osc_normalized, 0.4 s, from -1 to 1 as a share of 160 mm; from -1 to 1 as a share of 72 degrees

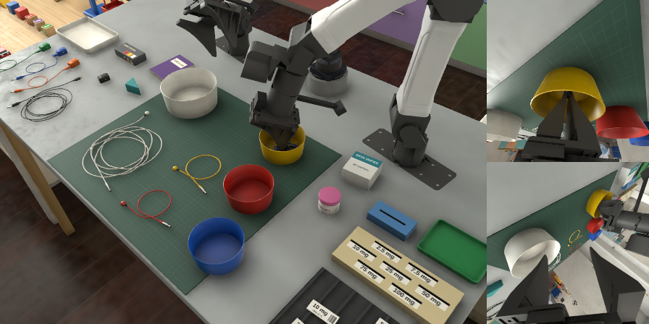R 207 -150 132, 46 61 -64, -26 79 56, 75. L 246 109 20, 26 -21 -94, 62 78 0, 5. Camera 715 651 689, -39 -59 -71, -79 61 -7

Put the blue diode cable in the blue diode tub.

[0.000, 0.000, 0.000, 0.000, 0.000, 0.000, -1.00, 0.001, 0.015, 0.116, -0.002, -0.011, 0.012, 0.96]
